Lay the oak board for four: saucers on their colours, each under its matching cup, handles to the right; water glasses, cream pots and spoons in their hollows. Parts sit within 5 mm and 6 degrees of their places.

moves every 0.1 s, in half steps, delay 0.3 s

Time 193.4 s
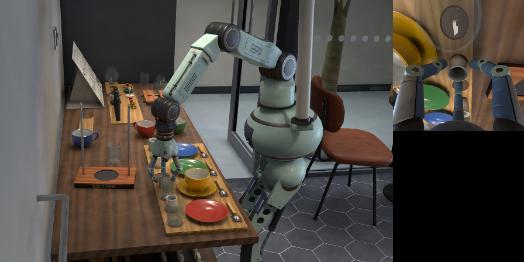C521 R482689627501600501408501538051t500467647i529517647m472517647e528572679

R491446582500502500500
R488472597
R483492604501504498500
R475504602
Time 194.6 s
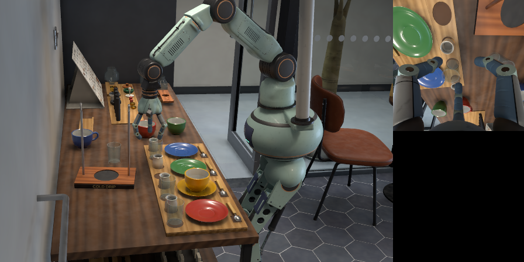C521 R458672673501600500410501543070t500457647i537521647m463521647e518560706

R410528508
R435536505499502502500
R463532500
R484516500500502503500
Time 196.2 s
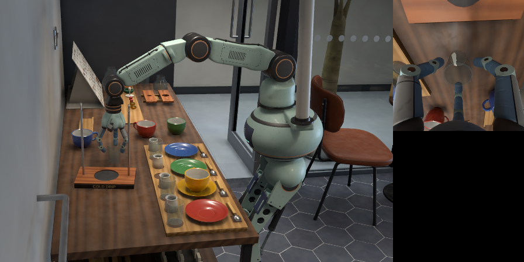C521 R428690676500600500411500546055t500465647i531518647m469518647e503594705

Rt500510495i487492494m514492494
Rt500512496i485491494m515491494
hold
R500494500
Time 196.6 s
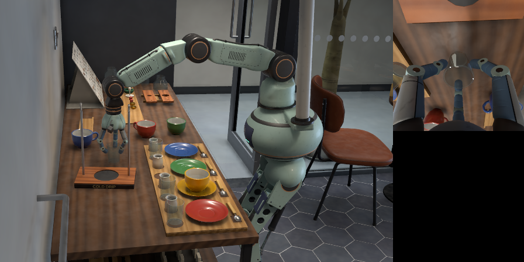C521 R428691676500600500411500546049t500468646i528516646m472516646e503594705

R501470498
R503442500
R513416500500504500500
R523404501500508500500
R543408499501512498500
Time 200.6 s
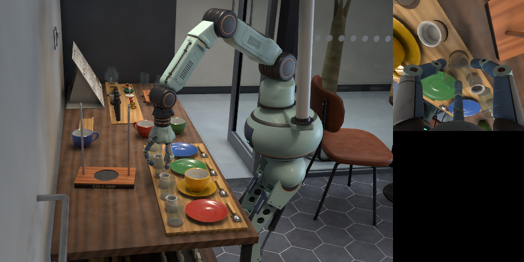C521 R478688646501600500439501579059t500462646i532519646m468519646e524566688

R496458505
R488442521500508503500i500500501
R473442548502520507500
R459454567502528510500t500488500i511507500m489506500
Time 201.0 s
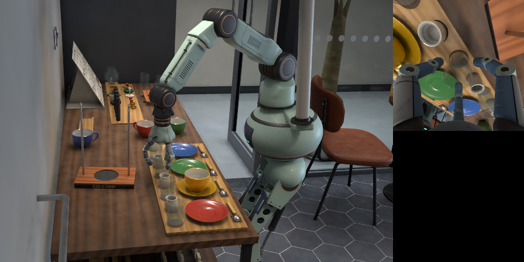C521 R478686646501600500439501579065t500459646i535520646m465520646e525563689

R451474574501532511500t500476500i521512500m478512500
R441488573501534511500t500477500i521512500m478512500
R432492568501536511500t500485500
R424496559500534513500
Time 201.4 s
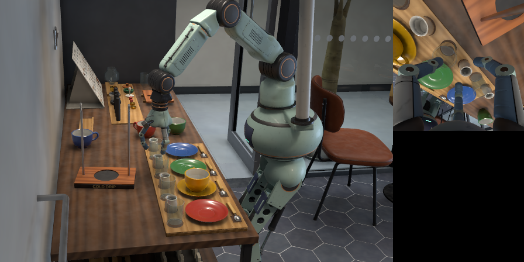C521 R471675657495600501452497588078t500452647i540523647m460523646e526556698

R421498554498532514500
R418498551497534513500
R417498548497534513500
R416498550497534513500
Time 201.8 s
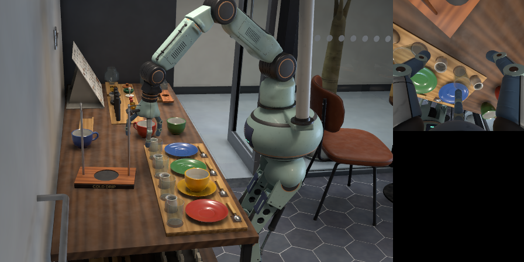C521 R455673672487599502478495597118t500433647i558533647m442533646e521557705

R417496548496532515500
R417498548496532515500
R418498551494534513500
R416498550493534515500
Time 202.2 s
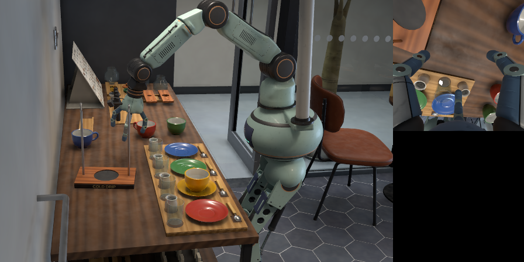C521 R436673683479598504504497600118t500433647i558533647m442533646e515563709

R417498548493532515500
R416498550491532516500
R417498548491532516500
R419500549490532515500
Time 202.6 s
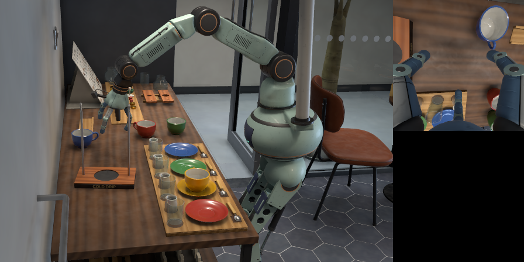C521 R417672694470595506530503595119t500433647i558533647m442533646e508572714

R416504550490530515500
R428516542491526514500
R450532528492520512500
R471532515495512509500
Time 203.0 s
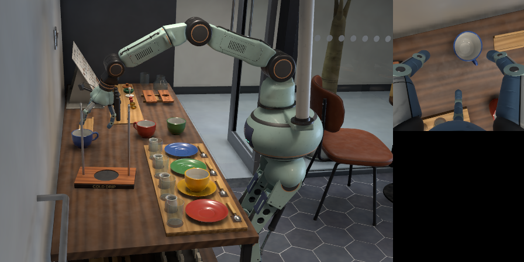C521 R399672706462592507551514585119t500433647i558533647m442533646e501586719

R489518507499506504500
hold
hold
hold
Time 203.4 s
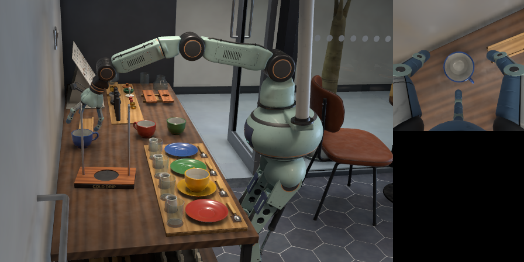C521 R389677711457590508561522576119t500433647i558533647m442533646e498597721

R501528498500494500500
R503558500500490500500
R503568503
R502560501t500508500i496498500m506497501
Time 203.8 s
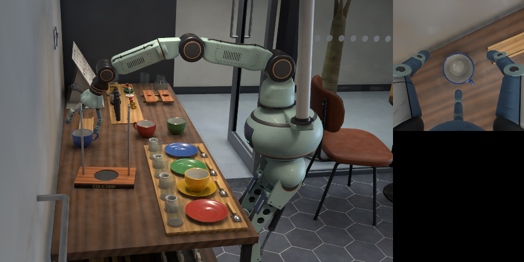C521 R389678711456590508561522576119t500433647i558533647m442533646e498598721

R500544500t500514500i490495500m511494501
R500526500i490495500m511494500
Ri490494500m510495500
R500502500i490494500m510494500
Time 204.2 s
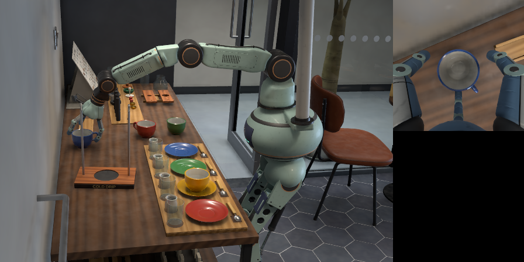C521 R389691711457590507558522579112t500437647i556532647m444532647e497606721

Rt500503500i490494500m509495500
Rt500505500i496498500m504497500
Rt500503500i501501500m499501500
Rt500502500i492496499m508496499
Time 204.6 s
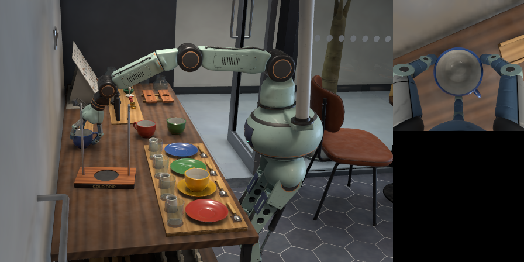C521 R389694711456590507558522579087t500446647i544525647m457525647e497607721

Rt500508499i483490497m517491497
Rt500513499i477487495m523487495
Rm521488495
hold
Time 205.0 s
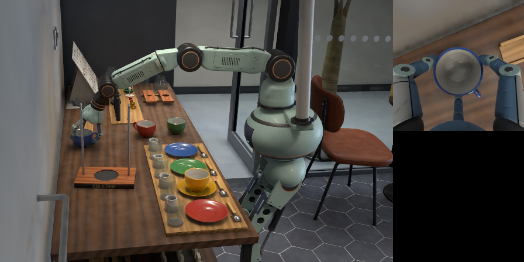C521 R389694711456590507558522579084t500448647i542524647m458524647e497607721

hold
R517476499500496500500
R538456495500490500500
R568448494500480500500
R595456493500472497500
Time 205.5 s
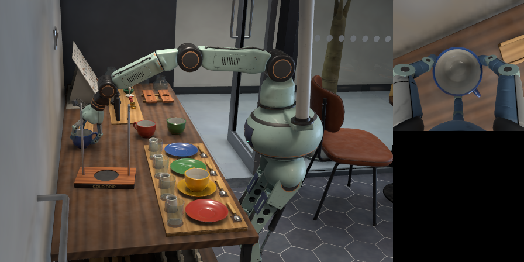C521 R390694711457590507558522579082t500448647i542523647m459523647e497602721

R605462494500466497500
R606470492500464497500
R606476492500464497500
R603478493500464497500
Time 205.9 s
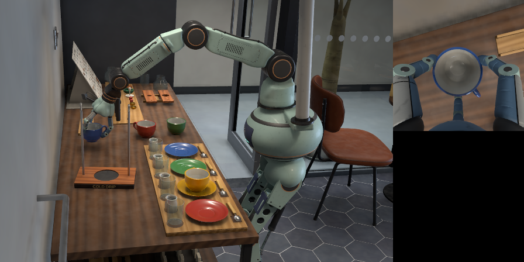C521 R406683710456590499543522588082t500448647i542523647m459523647e505574723

R597480493500466497500
R590482492500468497500
R586482491500470497500
R586482494500470497500
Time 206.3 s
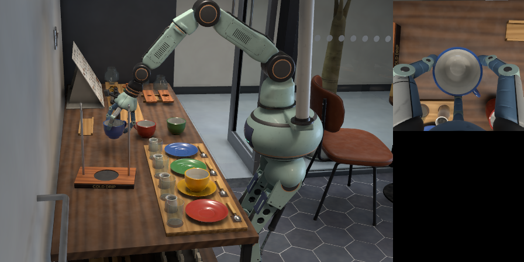C521 R429678708458590488518522596082t500448647i542523647m459523647e515557725

R593482492500468497500
R600480490498464499500
R606480490497462497500
R604482491498464496500
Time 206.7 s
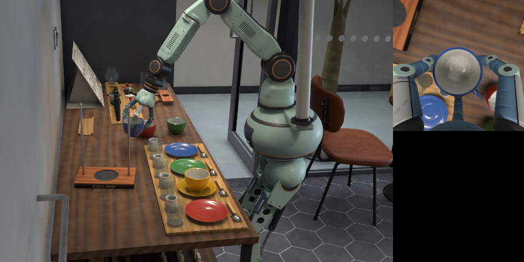C521 R449674706463590479496521598082t500448647i542523647m459523647e524546727

R604490491500464497500
R604500491498462499500
R597524490497464497500m521490495
R583548492498468499500
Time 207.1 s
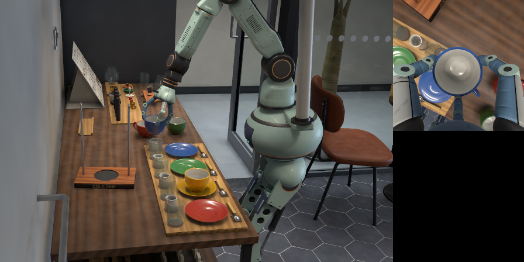C521 R472670704471591470470521593082t500448647i542523647m459523647e535537729

R552564494500478497500
R525564498500486497500
R508540499498492499500
R503512500
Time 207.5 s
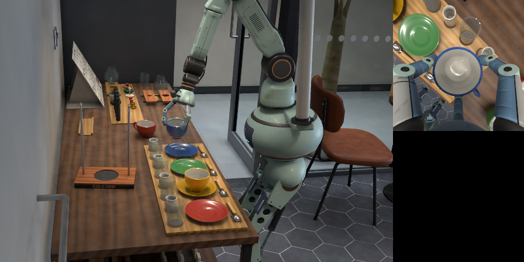C521 R492677702479591463448522583082t500448647i542523647m459523647e532540729

hold
hold
R498512499502500501500
R498522499503500503500
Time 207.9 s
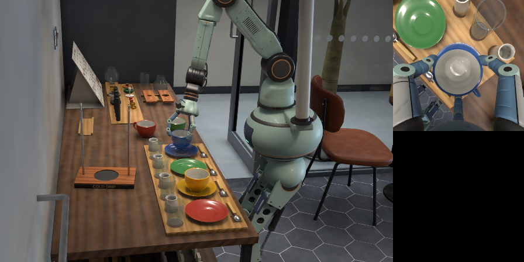C521 R494684702482590461445523580082t500448647i542523647m459523647e527543729

R500522500
R500518500
R500512500
R500506500
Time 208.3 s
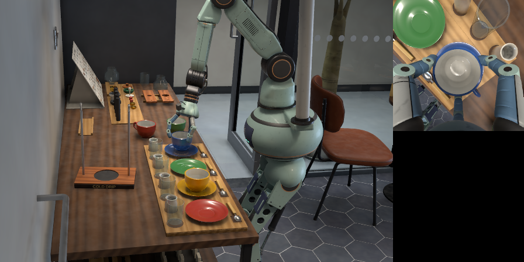C521 R494687701481591463444521580082t500448647i542523647m459523647e524546728

hold
hold
R500502500t500507500i489495499m511495499
Rt500501500i499500500m500500501
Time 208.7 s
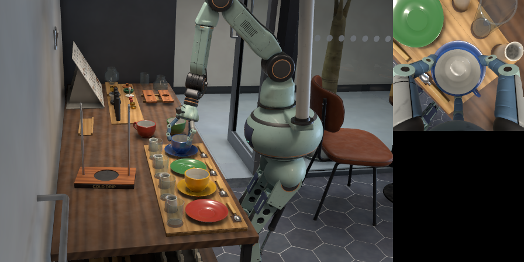C521 R494690701481591463444521580082t500448647i542523647m459523647e523548728

Rt500498500i502501500m498501500
Rt500496500i503502500m497502500
R500500500t500490500i510506500m489506499
Rt500486500i513508500m486508500
Rt500492500i510506500m490506500
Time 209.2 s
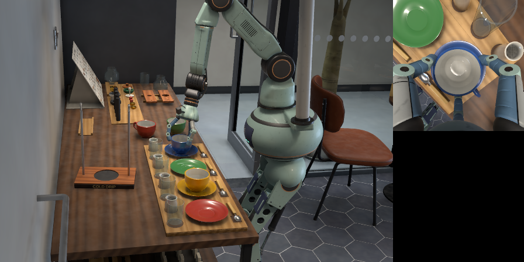C521 R494690701481591463444521580087t500446647i544525647m457525647e523548728

Rt500498500
hold
hold
hold
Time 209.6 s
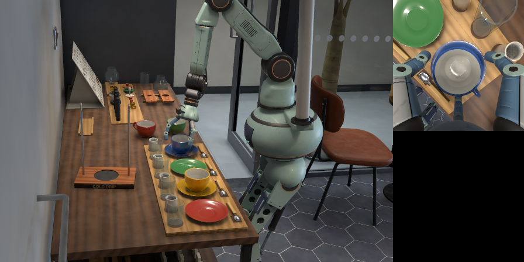C521 R494690701481591463444521580113t500435647i556532647m444532647e523548728

hold
R500488506500502500500
R498464514501502498500
R495450537504506495500
R490452565508512491500
R487466586510516488500
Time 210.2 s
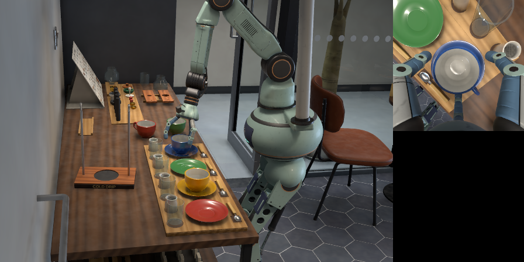C521 R493686703481591463445521581113t500435647i556532647m444532647e526545729

R486480598512518486500
R484492599513520485500
R484498599514522486500
R484502596517524486500t500505500i496498500m503499500
